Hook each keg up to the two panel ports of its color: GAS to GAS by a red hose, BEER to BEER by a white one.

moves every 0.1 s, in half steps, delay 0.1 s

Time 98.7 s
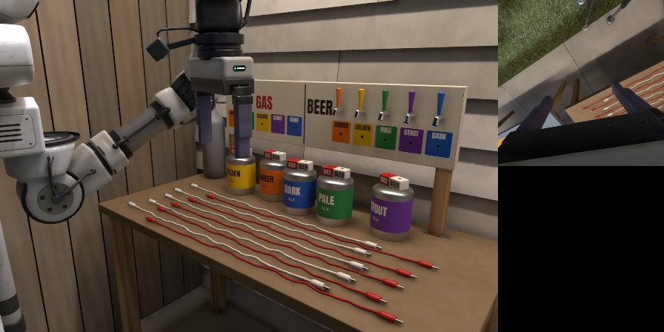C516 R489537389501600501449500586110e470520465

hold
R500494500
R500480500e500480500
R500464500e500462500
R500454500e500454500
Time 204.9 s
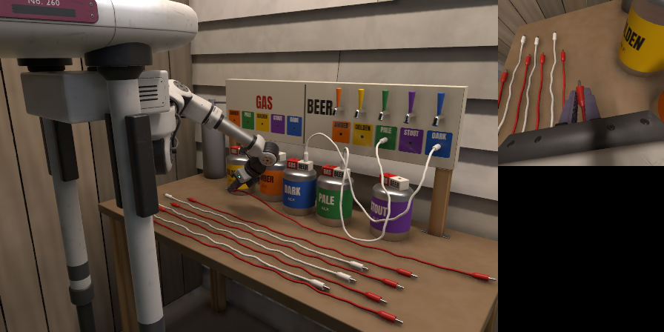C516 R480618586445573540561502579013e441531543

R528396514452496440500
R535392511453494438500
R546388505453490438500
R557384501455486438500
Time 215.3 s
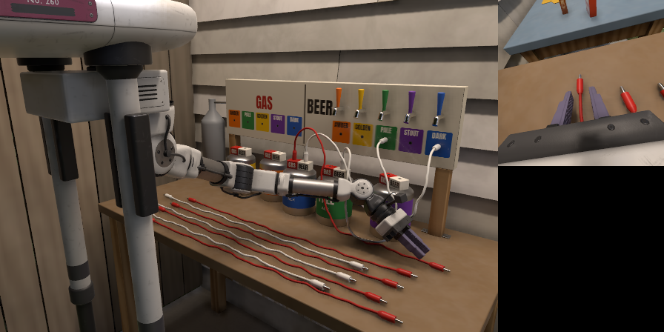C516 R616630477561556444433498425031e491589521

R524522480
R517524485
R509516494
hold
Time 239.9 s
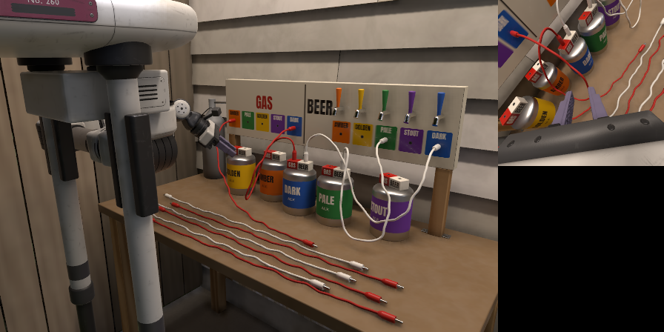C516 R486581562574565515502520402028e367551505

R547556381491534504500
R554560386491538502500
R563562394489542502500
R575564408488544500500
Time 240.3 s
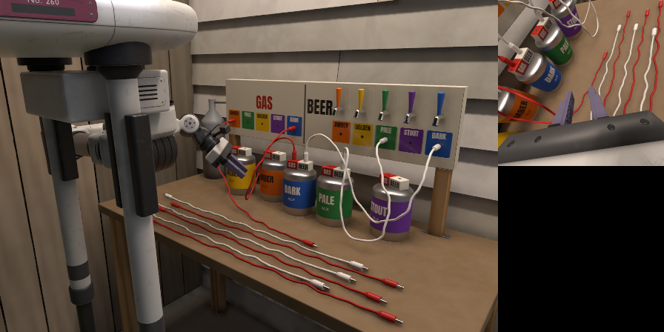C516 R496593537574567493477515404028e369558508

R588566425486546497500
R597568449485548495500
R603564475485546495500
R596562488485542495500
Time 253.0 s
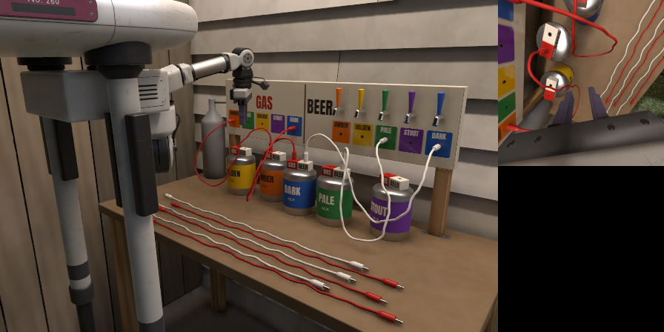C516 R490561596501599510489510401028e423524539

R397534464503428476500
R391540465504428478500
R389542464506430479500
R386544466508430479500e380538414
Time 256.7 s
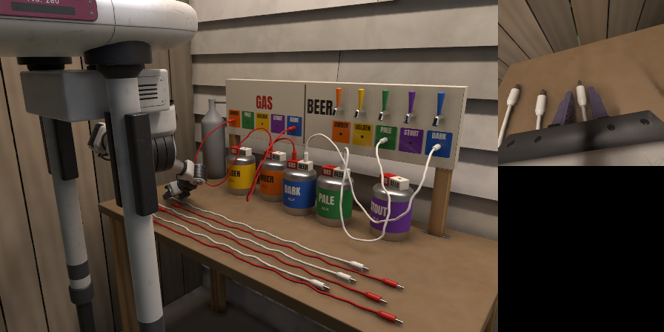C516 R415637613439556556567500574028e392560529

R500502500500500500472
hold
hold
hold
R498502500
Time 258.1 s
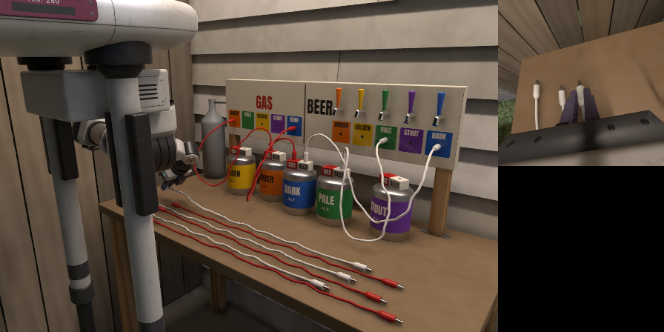C516 R413623604451576543567500574012e382551522

R469462427448500441500
R471460427448498441500
R479454431446498441500
R488444437449496439500
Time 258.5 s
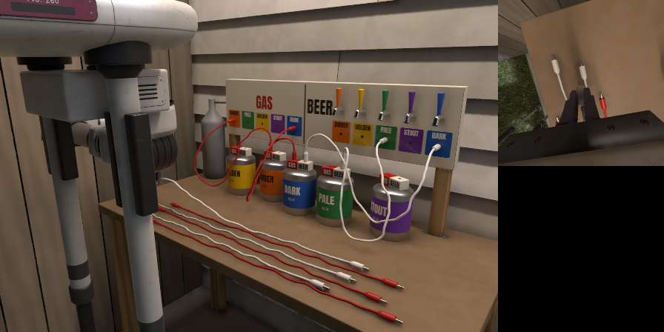C516 R407615589488599510567500575012e369547507

R509426451449490439500
R533408466450482444500
R561398491458478453500
R581394515468474463500
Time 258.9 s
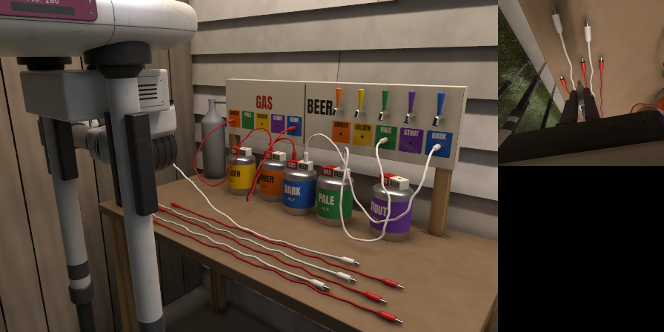C516 R410598580529593477560501580012e368549506

R591400534478472475500
R595410545486472487500
R596418553491472494500
R597422557494472497500
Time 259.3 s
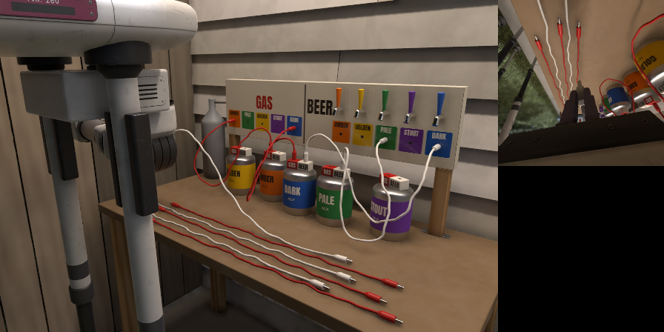C516 R429578587547583472543506590012e377544517

R599426558496472499500
R599430560496470501500
R600434562498468502500
R604438563498464500500
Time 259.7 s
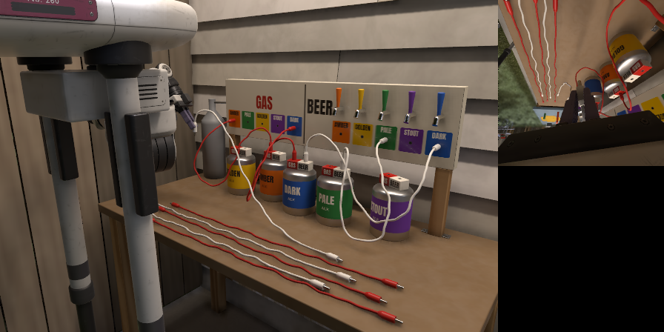C516 R450563599552583479524510597012e390535527

R608448565500460500500
R607462569502452500500
R605490571504442499500
R595520567508434500500
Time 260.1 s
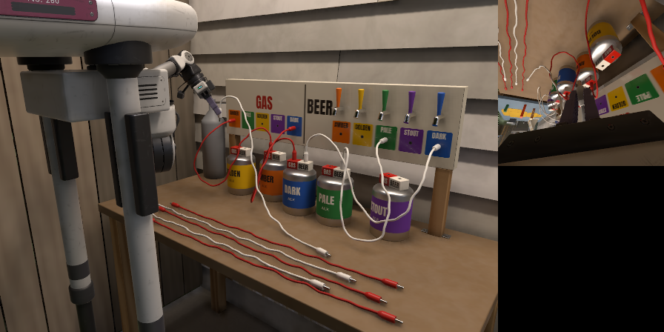C516 R472553613556583496492510599012e406528535

R577550557512434502500
R554566545511438504500
R538572536509450504500
R529570528507464503500
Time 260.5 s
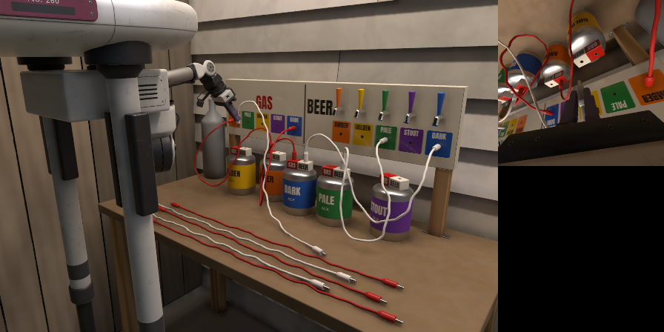C516 R488563624549583526449503586012e409526535

R523566521506478503500
R517560516
R512548510
R507534507500498500500
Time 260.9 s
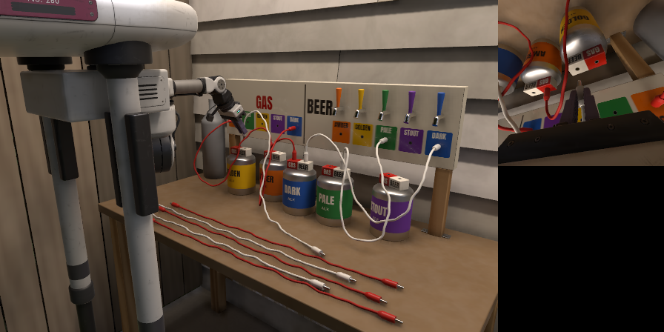C516 R493576629544583534438500579012e412527537

R504518503
hold
hold
hold
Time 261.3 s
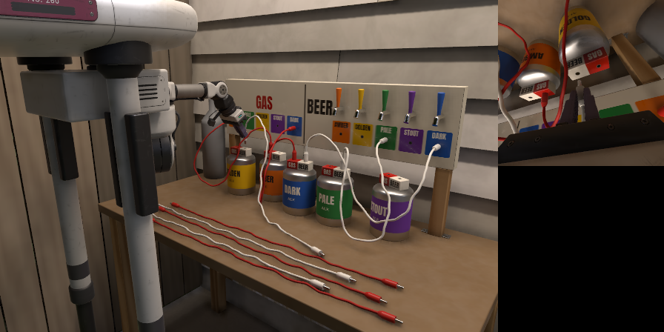C516 R493580629544583535438500578012e413529537

hold
R494510497
R493522493
R498528498
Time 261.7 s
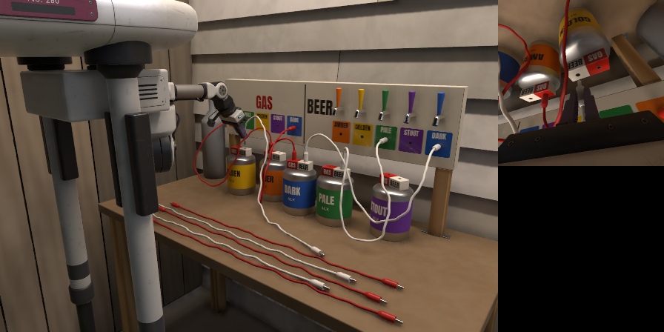C516 R493581629543583535438500578012e413529537

R506526503
R506524503
R500520500e496518501
R498518500e496516501
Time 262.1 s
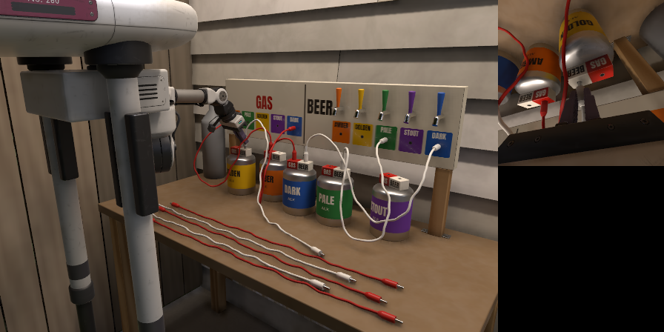C516 R493585629544583535438500578013e412531538

R498520500
hold
hold
hold
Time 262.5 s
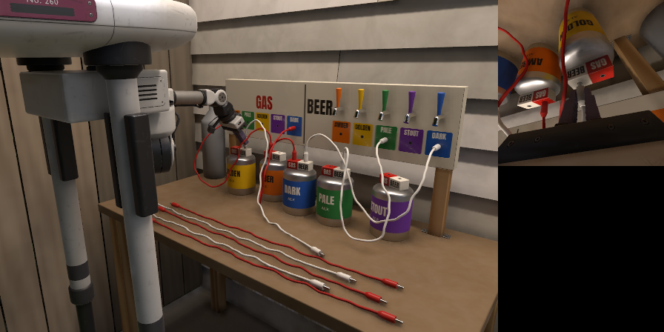C516 R493586629545582536438500578014e411533538

hold
R500528500497500504500
R500544502
R502554502495500505500
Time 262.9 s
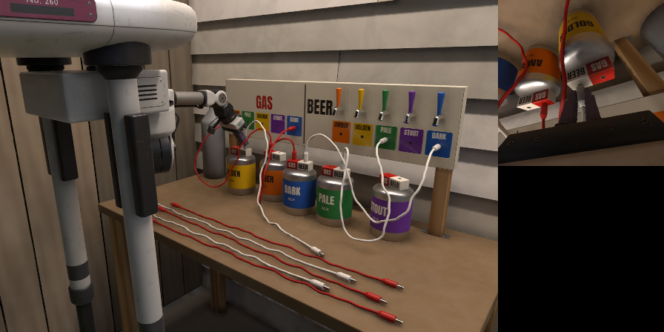C516 R493587629544582536438499578014e412533538

R502560502
R502560502
R502556502
R500530502493500505500
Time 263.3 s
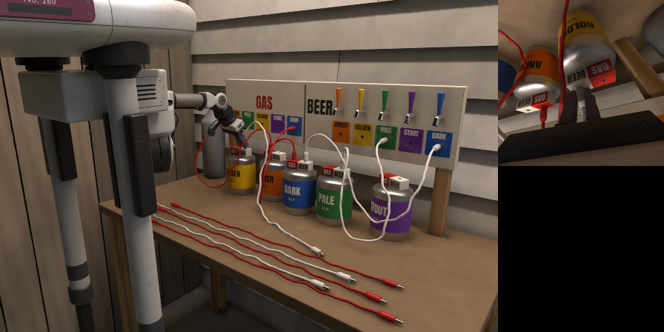C516 R493588629545582536438499578014e412535538

R500512500495500503500
R500502500
R500496500
R500494500
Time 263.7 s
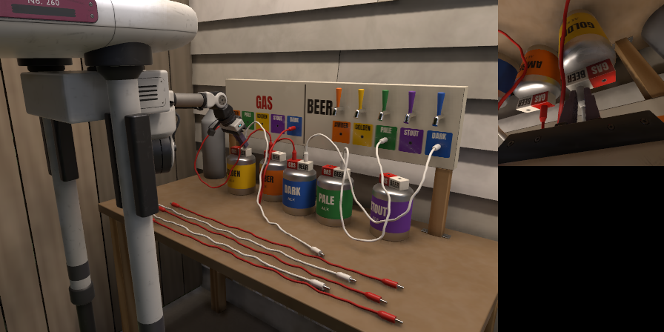C516 R493588629544582535438500578013e411534538

hold
hold
R500494500500500500515
hold
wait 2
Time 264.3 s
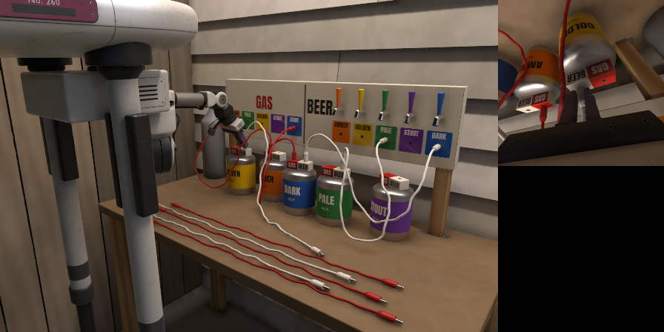C516 R493588629544583535438500578013e412534538

hold
hold
R496490497
R491464492
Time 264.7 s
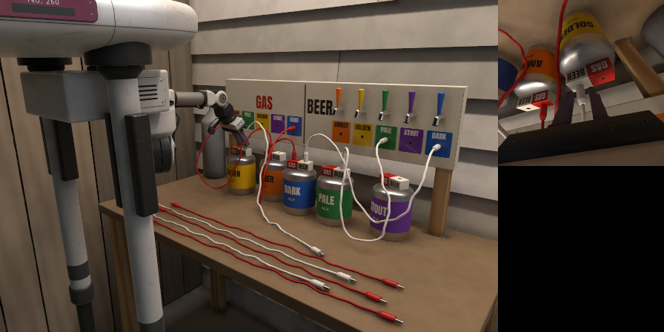C516 R493587629544583535438500578028e412533538

R485434483500508502500
R481410474499524506500
R483414470498544510500
R492436470497560514500
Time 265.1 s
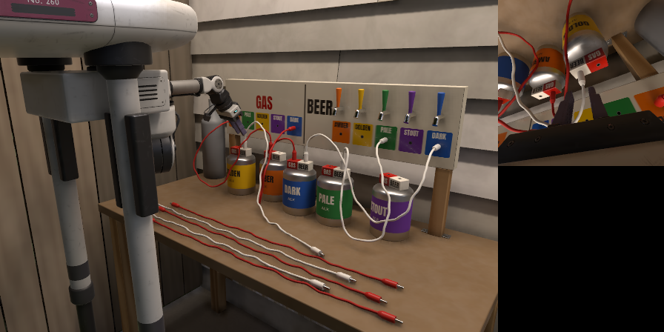C516 R490572625545584530447498585028e410528536

R497460471497570516500
R501472474501574516500
R499476475503574517500
R499476475505572515500
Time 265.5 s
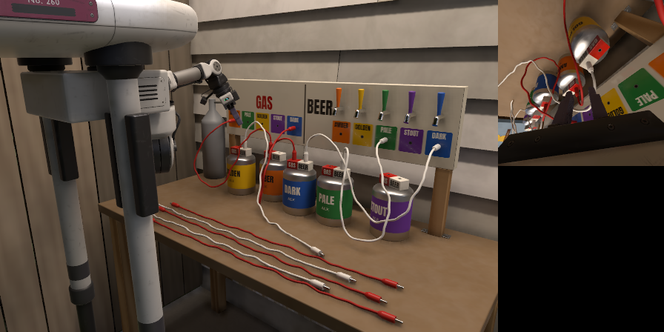C516 R489564619544589506495495600028e417527538

R499478473508572514500
R498482469511572514500
R499486463513572515500
R500492457513572515500
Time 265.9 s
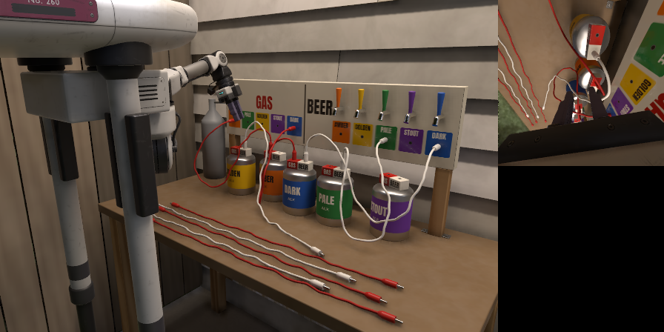C516 R488559613534594491546491588028e428526540

R504498450514574513500
R505502444517572509500
R504508438517572507500
R505512432519572506500
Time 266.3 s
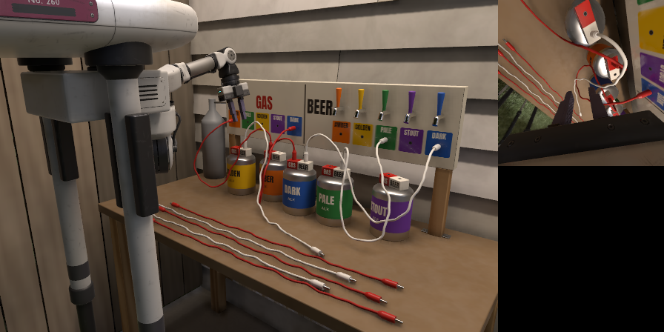C516 R489559602520597488585489551028e427523539

R510518427520570504500
R512522419520570502500
R515526413520570500500
R516530405521570498500
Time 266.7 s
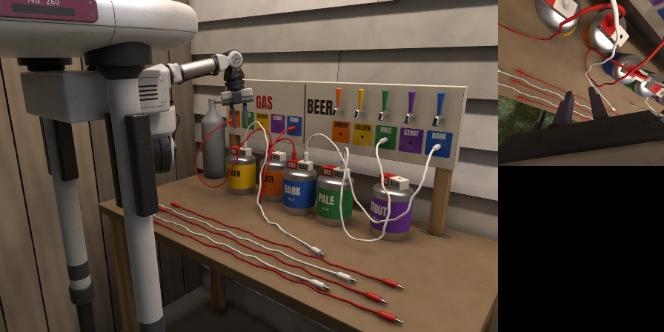C516 R491563586513599495599487500028e415522536

R519534400520570494500
R520538394518572491500e445538487
R523540388519570487500
R526542387517570485500
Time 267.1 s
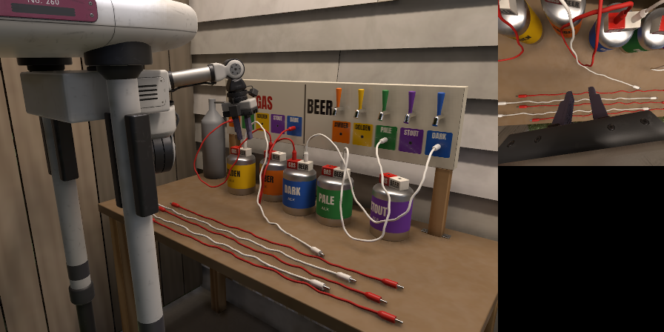C516 R495570565517599503585487449028e403526533

R528544387516570483500
R529546390512570482500
R531546392510570480500
R534548397508570477500
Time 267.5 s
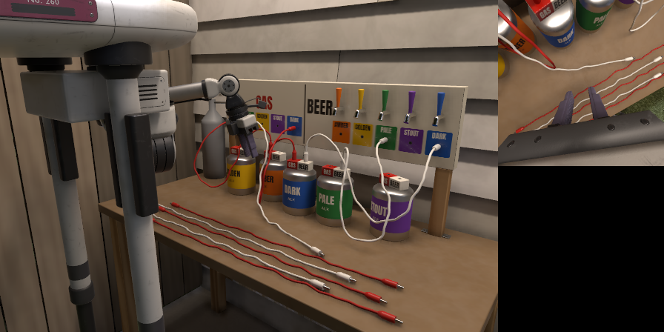C516 R501579541531595502546487412028e395537531

R537550401507570475500
R542552408503568472500
R546554417501568472500
R550558428500568469500
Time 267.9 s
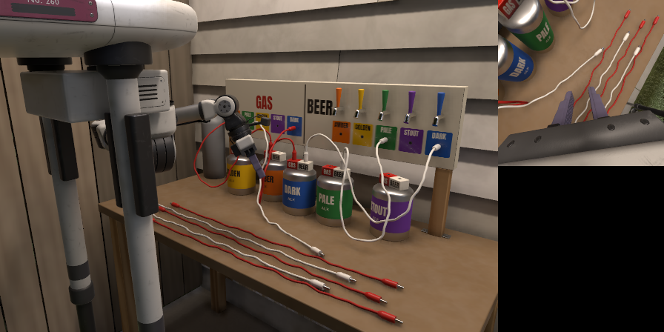C516 R509590521546588487496488401028e394555531

R558562444496566467500
R566568464492566466500
R573572481490564466500
R576574494488562465500
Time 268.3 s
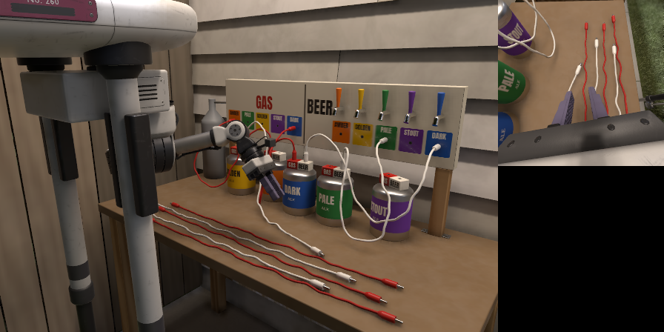C516 R522603510552575459447491416028e401577532

R572574497486556467500
R562574496487546473500
R547568491489532482500
R531560488494518491500
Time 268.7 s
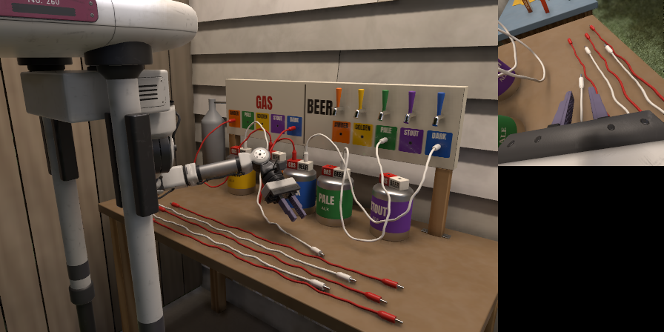C516 R536618509547558434419499442028e419595531

R517550487
R508538489
R505524493502500500500
hold
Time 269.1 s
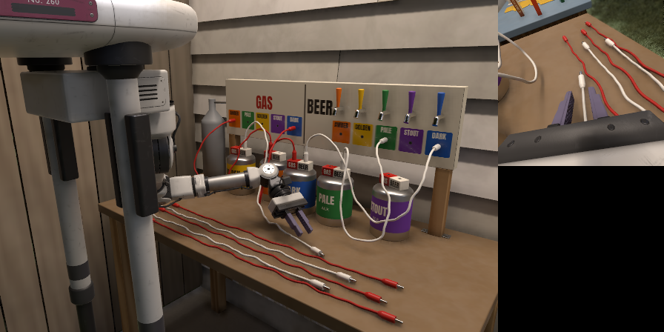C516 R539628507545556430416500446028e426600529

R500502500
hold
hold
hold
R512506480
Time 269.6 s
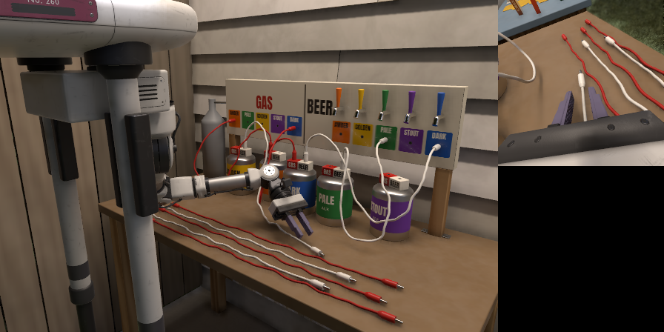C516 R540628507544556430416500446028e426601529

R522514459500502500500
R526520452
R522522459
R518524469
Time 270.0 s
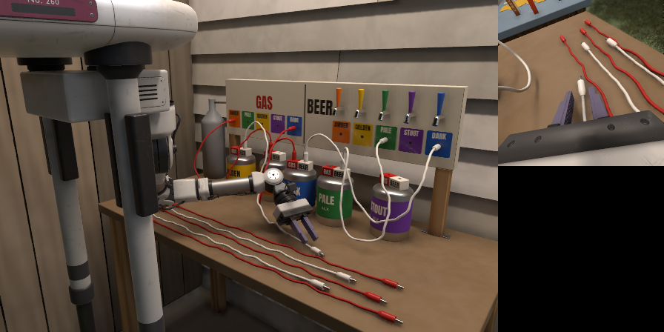C516 R543631500544556430415500447028e429602528

R512526478e512520488
R506518489
hold
hold
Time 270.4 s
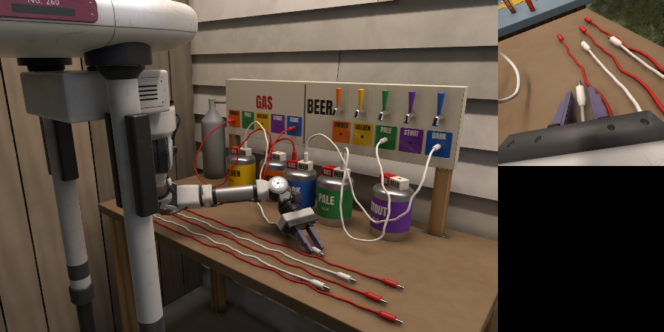C516 R546635495544556430415500447028e431606526

R502502500500500500472
hold
hold
hold
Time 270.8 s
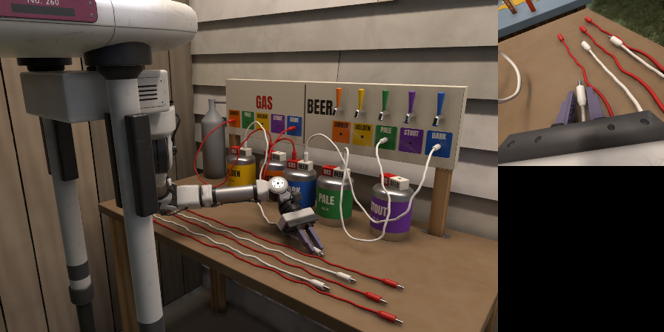C516 R546635496544556430415500447016e431606526

hold
hold
hold
hold
R495476505
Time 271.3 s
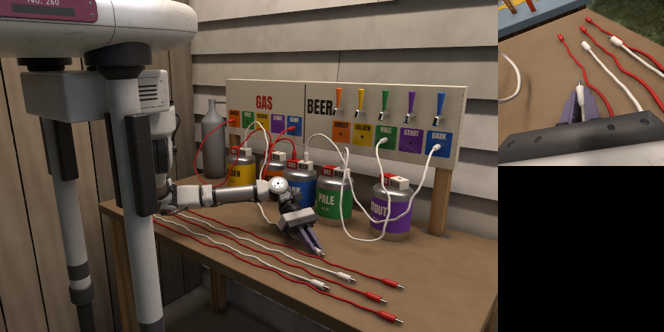C516 R546635496544556430415500447012e431606526

R488444510500496502500
R476412510497482504500
R467392502495466505500
R462382495493450507500
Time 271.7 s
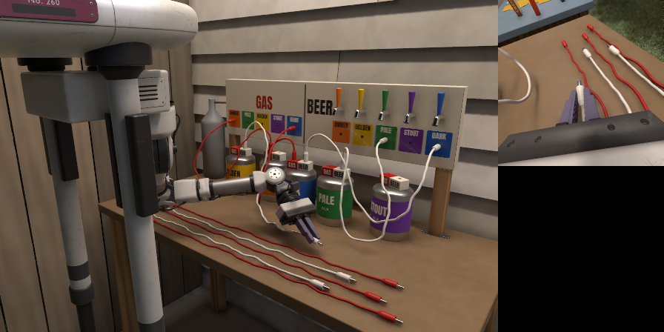C516 R544625497547556432418499442012e427602528

R466378496490440508500e419462497
R486374511488436508500e444454506
R508374532487436506500e479438523
R529378550487438506500e505428538
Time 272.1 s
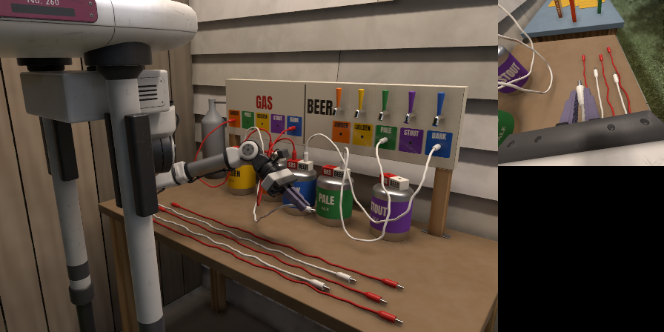C516 R537600497568556453448491415012e412593529

R543384561487442504500
R554392571487442502500
R560402579488440500500
R569414587486436497500
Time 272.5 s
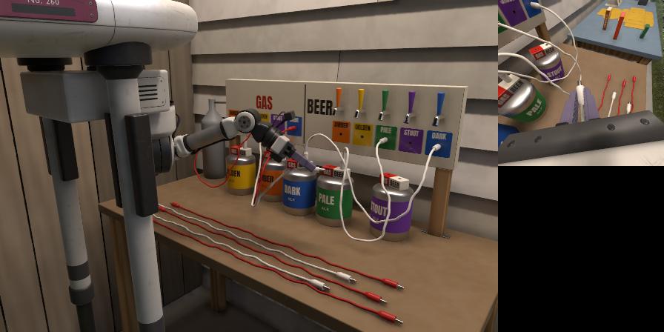C516 R545576509581556480489481402012e416577538

R578430594486432497500
R583458599487428495500
R585484600487428493500
R580502595489434494500
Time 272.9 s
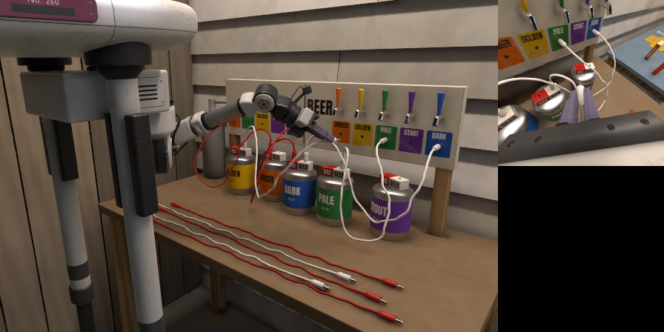C516 R561561528583554514534471410012e432563544

R569512585493442495500
R558518570496456497500
R550522560496470497500
R543526553498482500500
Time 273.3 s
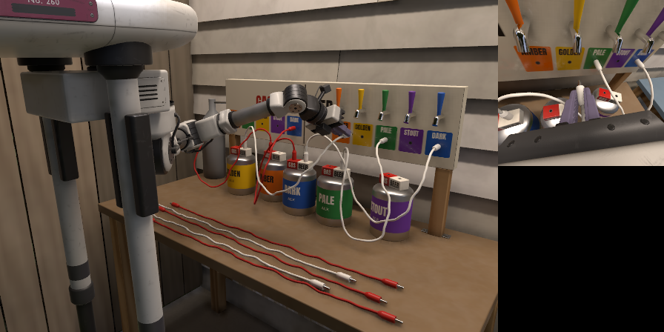C516 R576561545574552543564464433012e451561544

R538530546
R530526536500498500500
R519518526
R510510514
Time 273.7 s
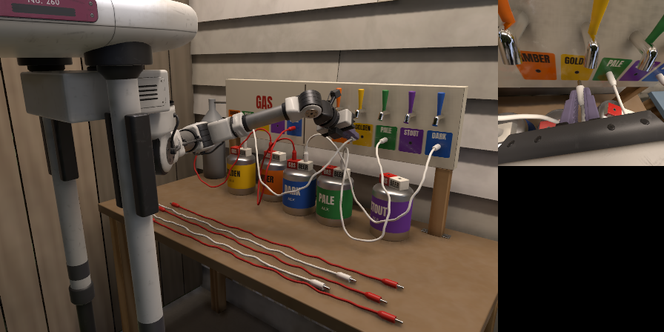C516 R584566555571552548569463438012e459562543

hold
hold
hold
hold
R505494505
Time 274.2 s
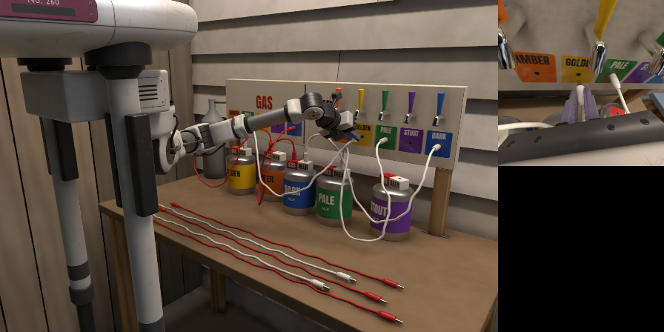C516 R585567557571552548569462438012e459563543

R510490512
R515498515
R517508518
R513506515
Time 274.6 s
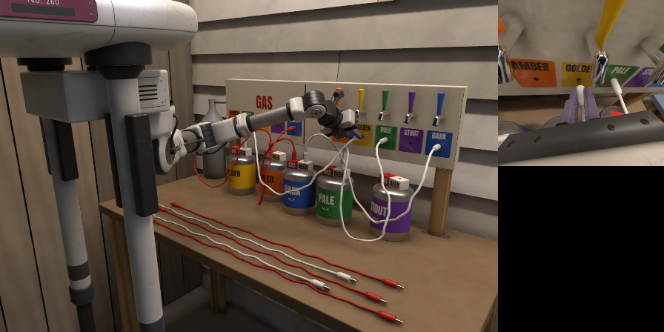C516 R588567559571552548569462438012e461562543

R510500512
R508500510
R508498510
hold
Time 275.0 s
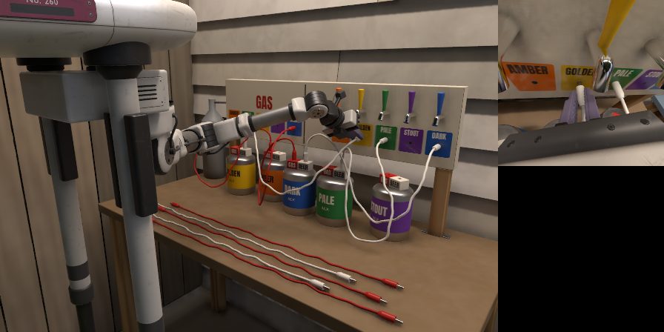C516 R589567561571552548569462439013e462562542

hold
R503500505
hold
hold
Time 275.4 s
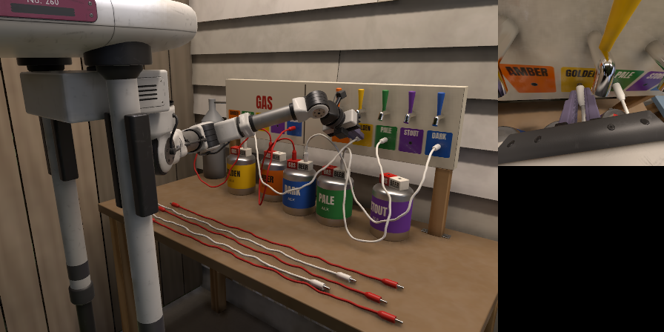C516 R590567561571552548569462439013e463562542

hold
hold
hold
hold
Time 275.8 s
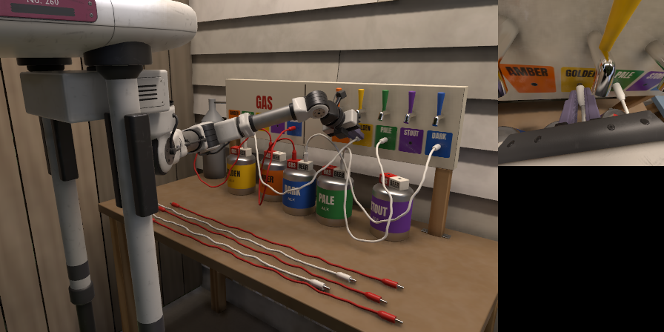C516 R590567561571552548569462439013e463562542

R510500512502498498500
R517502519
R523502527505498497500
R527502532
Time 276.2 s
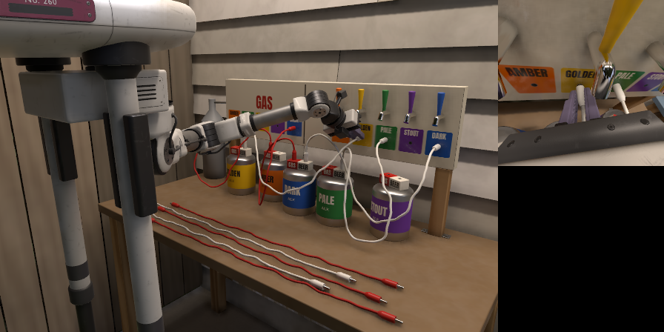C516 R590567562570553548570463439014e464562542

R527502530505498493500
R518504522
R513504515503500494500
R507502507503500496500
